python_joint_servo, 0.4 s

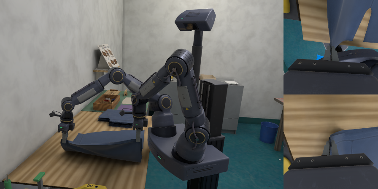R joints -9 58 -20 62 -8 54 26, 645 -237 111, 12 -6 -99, -40 -92 1, 5. L joints -31 28 17 123 -29 50 47, 280 4 187, 0 0 -100, -39 -92 0, 3. Torso joints 553. Base. Camera 634 986 716, -33 -90 -26, -94 34 4
right.servo_j([-0.152, 1.015, -0.347, 1.085, -0.143, 0.936, 0.448])
right.gripper.move(0.005)
left.servo_j([-0.541, 0.486, 0.302, 2.141, -0.502, 0.869, 0.813])
left.gripper.move(0.003)
torso.move(0.553)
base.move(0.000, 0.000, 0.000)

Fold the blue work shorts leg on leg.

right.servo_j([-0.153, 1.009, -0.349, 1.093, -0.145, 0.931, 0.447])
right.gripper.move(0.000)
left.servo_j([-0.547, 0.485, 0.307, 2.133, -0.493, 0.880, 0.816])
left.gripper.move(0.006)
